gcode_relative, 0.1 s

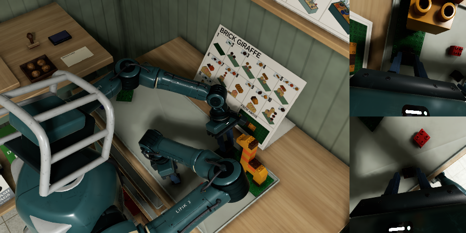R 358 19 56, 31 -14 -94, -41 -91 0, 43. L 570 7 70, 4 -34 -94, -99 -13 0, 30. Base. Camera -1 -532 1140, 35 54 -77, 83 -55 -1

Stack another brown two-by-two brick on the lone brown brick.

T2 G91 G1 X0.7 Y-2.3 Z-3.7 A0.0 B0.0 C0.0 S1.0
